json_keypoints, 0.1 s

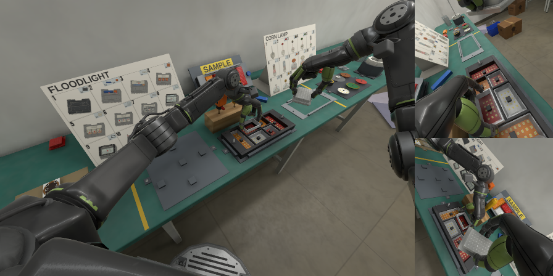R 617 -199 220, 0 0 -100, 29 96 0, 41, tips 15 19 125, 24 73 126, 6 76 126, -10 43 56, -22 42 51. L 613 -58 57, -22 -14 -96, -70 71 6, 51, tips 15 -2 125, 16 -90 126, 6 -45 63, -10 -43 56, -22 -42 50. Base. Head 12 48. Camera 101 15 507, 65 14 -75, 21 -98 0
{"right": {"points": [616.5, -199.5, 340.4, 608.0, -228.2, 220.3, 625.9, -170.1, 220.5], "thumb": [15.0, 18.6, 124.7], "index": [23.7, 73.3, 125.5], "middle": [6.4, 75.5, 125.9], "ring": [-10.0, 42.8, 56.0], "little": [-22.0, 42.4, 50.9]}, "left": {"points": [639.5, -40.9, 172.5, 587.8, -32.4, 58.9, 637.4, -82.6, 54.6], "thumb": [15.0, -1.8, 124.7], "index": [15.6, -90.3, 125.5], "middle": [6.3, -44.7, 62.7], "ring": [-10.2, -42.6, 55.6], "little": [-22.0, -41.7, 50.5]}, "base": [0.0, 0.0, 0.000], "head": [0.210, 0.839]}

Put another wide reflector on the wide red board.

{"right": {"points": [616.5, -200.0, 340.4, 610.2, -221.7, 220.3, 623.8, -177.4, 220.5], "thumb": [15.7, 30.0, 123.2], "index": [23.3, 68.1, 124.8], "middle": [6.1, 67.9, 123.6], "ring": [-10.2, 42.3, 55.8], "little": [-21.5, 41.9, 51.2]}, "left": {"points": [642.6, -41.2, 169.5, 596.4, -38.2, 55.3, 635.3, -77.6, 52.0], "thumb": [15.0, -13.7, 125.1], "index": [15.2, -79.2, 125.6], "middle": [6.5, -44.6, 63.2], "ring": [-10.5, -42.4, 55.8], "little": [-21.2, -40.9, 51.0]}, "base": [0.0, -0.1, 0.000]}
